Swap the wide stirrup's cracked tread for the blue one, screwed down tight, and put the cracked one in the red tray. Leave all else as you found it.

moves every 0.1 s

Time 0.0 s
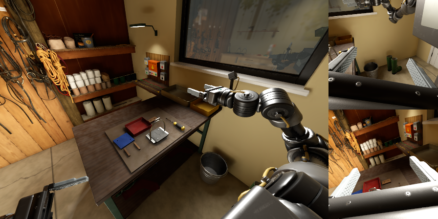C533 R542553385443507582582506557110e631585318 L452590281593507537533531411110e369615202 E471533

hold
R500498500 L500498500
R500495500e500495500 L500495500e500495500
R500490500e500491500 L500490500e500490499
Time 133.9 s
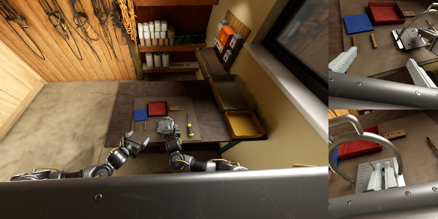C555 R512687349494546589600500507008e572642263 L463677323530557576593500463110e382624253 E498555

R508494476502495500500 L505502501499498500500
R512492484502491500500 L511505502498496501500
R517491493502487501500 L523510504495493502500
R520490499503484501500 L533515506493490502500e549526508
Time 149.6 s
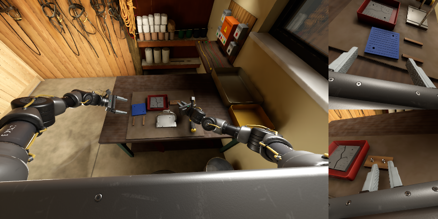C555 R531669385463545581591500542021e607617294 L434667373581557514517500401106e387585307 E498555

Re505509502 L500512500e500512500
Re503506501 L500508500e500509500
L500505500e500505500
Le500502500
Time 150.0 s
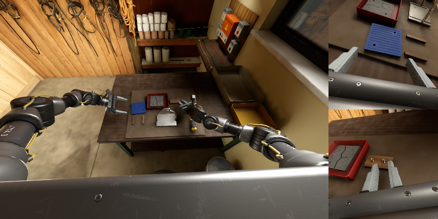C555 R531666385463546581591500542021e609617294 L434667373581557514517500401106e387585307 E498555

hold
hold
hold
L504504500500500498504
L509508501500500496500
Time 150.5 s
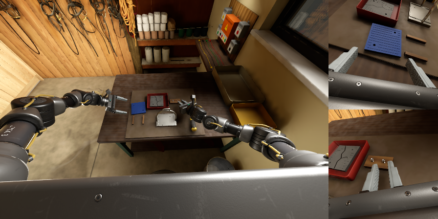C555 R531666385463545581591500542021e609617295 L434667374582556514517500401106e387586308 E498555

L514512502501500494500
L516514503501500494500
L514512502501500495500
L511508501
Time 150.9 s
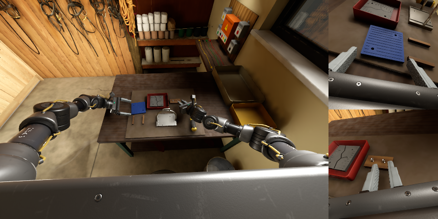C555 R531666385463546581591500542021e609617294 L441673374586549514516500401110e397595308 E498555

L507505501
L505503501500500500500
L503502501
hold
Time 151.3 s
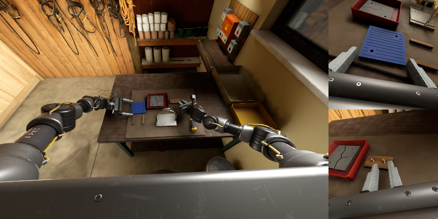C555 R531666385463545581591500542021e609617294 L443674375586548514516500401110e400597309 E498555

hold
hold
L500500500500500500460
L500500500500500500460
L500500500500500500460
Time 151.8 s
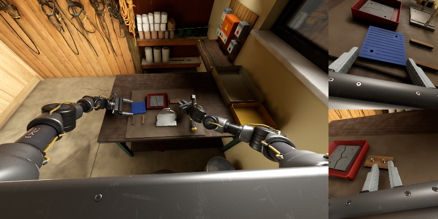C555 R531666385463545581591500542021e609617294 L443674375586548514516500401101e400597309 E498555

L500500500500500500490
L500500500500500500490
L500500500500500500490
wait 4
R500501500
Re498498500 L500497500e501497500
Re496495499 L500493500e501493500
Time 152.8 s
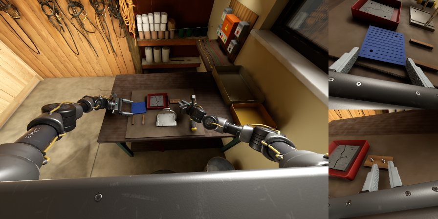C555 R531667385463546581591500542021e609617294 L443674375586548514516500401101e400597309 E498555

Re495493499 L500489499e501489500
R500501499e494492499 L500486499500500500500e500487500
Re492490498 L500484500e500484500
Re491488498 L500481500e501482500
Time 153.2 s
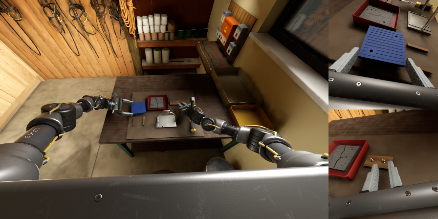C555 R531672385463545581591500542021e606619294 L443674375586549514516500401101e400597309 E498555

Re490487498 L500480499e501480500
Re489487498 L500480499e500480500
Re488487498 L500479500e500480500
Re488487498 L500480500e501480500
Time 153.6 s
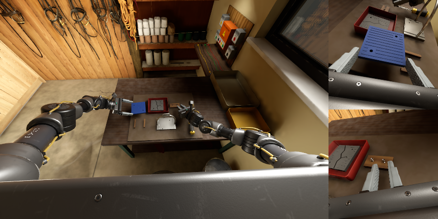C555 R531681385462545581591500542021e602622293 L443674375586549514516500401101e400597309 E498555

Re488487498 L501481500e501481500
Re489489499 L501483500e501483500
R500499500e491490499 L500485499e500486500
Re492492499 L500487500e500488500
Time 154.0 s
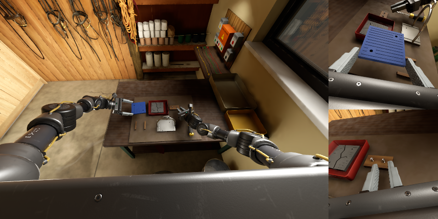C555 R531689385462545581591501542021e597624292 L443674375586549514516500401101e400597309 E498555

L500491500e500491500
L500494500e500495500
R500499499
hold
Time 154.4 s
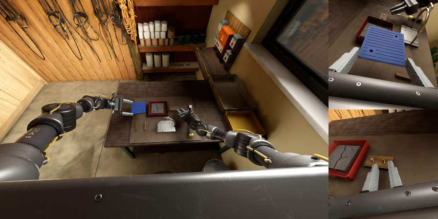C555 R531691385462545581591500542021e595625292 L443674375586549514516500401101e400597309 E498555

hold
hold
L501500495500498500500
L503501488500496500500
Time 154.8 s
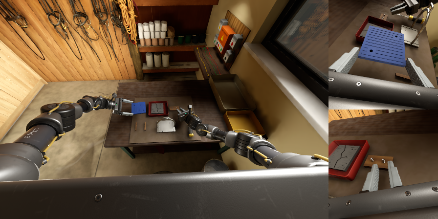C555 R531691385463545581591500542021e595625292 L443675374586549515517500402101e398596308 E498555

L505502478500492500500
L509502469499488499500
L511501461499485499500
L513501456500483500500
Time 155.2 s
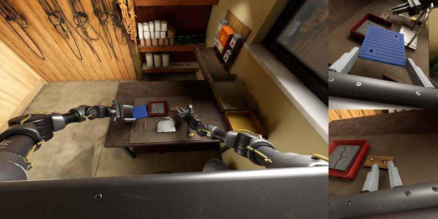C555 R531691385462545581591500542021e596625292 L447676362582549529534499406101e379597294 E498555

L515501455500483500500
L516502455499483499500
L516503456499483499500
L517503456499482499500
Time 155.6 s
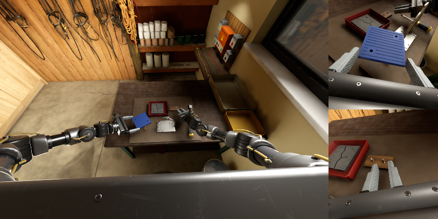C555 R531691385462545581591500542021e595625292 L454677343572550549557498418101e369602275 E498555

L519503459500482499500
L522505462500483499500
L528507467500483500500
L532507473500482500500
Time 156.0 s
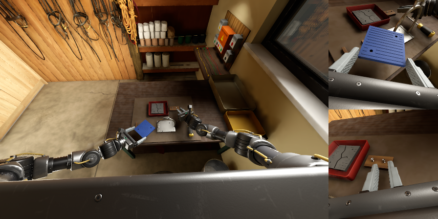C555 R531691385463545581591500542021e596625292 L463679327556550566577497436101e373614261 E498555

L535508476501482500500
L536508477501483501500
L537509478500482501500
L537509480500482501500
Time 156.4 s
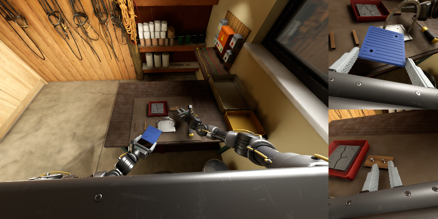C555 R531691385463545581591500542021e595625292 L478683317537550578591498459101e393632248 E498555

L537509485501482501500
L538509493502482501500
L538509501502482501500
L536509507502483500500
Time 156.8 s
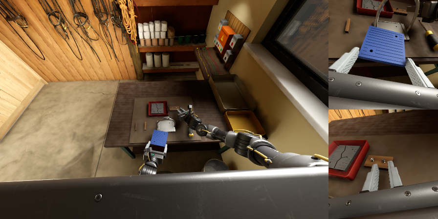C555 R531691385463545581591500542021e595625292 L494687313514550586599499485101e426643237 E498555

L533507508502485500500
L528506508502487501500
L520505506501490501500
L512503504501494500500
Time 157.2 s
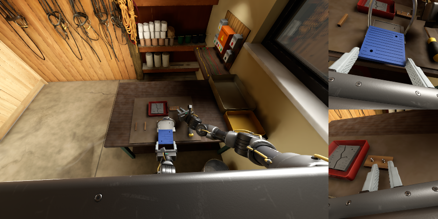C555 R531691385463545581591500542021e595625292 L505690316496548588600500505101e453643236 E498555

L505501502
hold
L500499500
hold
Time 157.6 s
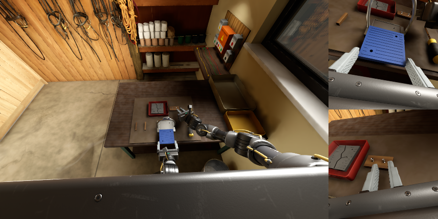C555 R531691385463545581591500542021e595625292 L507691317494547588600500507101e456642236 E498555

hold
hold
R500500500 Le498500508
Le497500515
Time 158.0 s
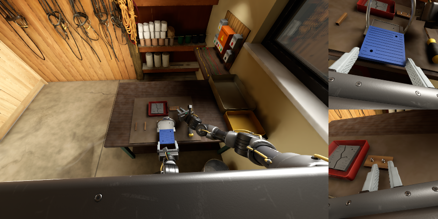C555 R531691385462545581591500542021e595625292 L507690317494547588600500507101e456642238 E498555

Le496500519
Le497500519
L499500501e498499518
L499500504e500499510
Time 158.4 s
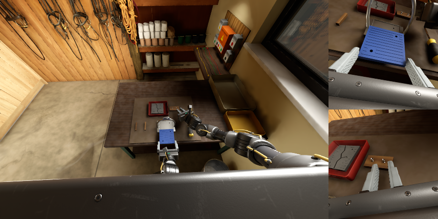C555 R531691385463545581591500542021e595625292 L507691317494547588600500507101e454642245 E498555

L499501508e501500504
L500501514
L500502520
L499502522500500501500
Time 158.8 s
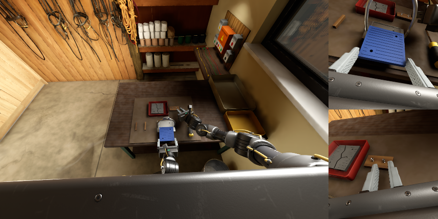C555 R531691385463545581591500542021e595625292 L507691323494547588600500507101e455642249 E498555

L498502521
L499501515
L499500510
L500500504
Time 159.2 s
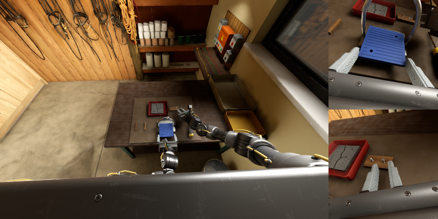C555 R531691385463545581591500542021e595625292 L506692330494547588600501507101e455641252 E498555

hold
hold
hold
R500499500e502502501 L500499500e499503501
Re506505501 Le498508502
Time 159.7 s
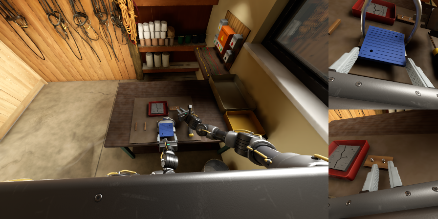C555 R531691385463545581591500542021e596625292 L506692330494547588600501507101e455641253 E498555

Re509508501 L500499500e497513502
Re511510502 Le497516502
Re511511502 Le497517503
Re510511502 Le498517503
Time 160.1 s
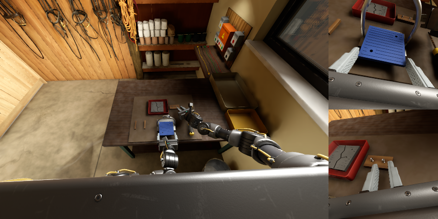C555 R531684385463545581591500542021e600623293 L506685330494548588600501506101e453641254 E498555

Re508510501 Le499514502
R499500500e505507501 L500500500e500510501
Re502504501 Le500505501
R500500500
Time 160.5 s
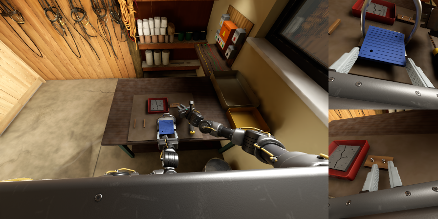C555 R531680385463546581591500542021e602621293 L506681330494547588600501507101e453641254 E498555

hold
hold
hold
L499501503
L499502507e501500498
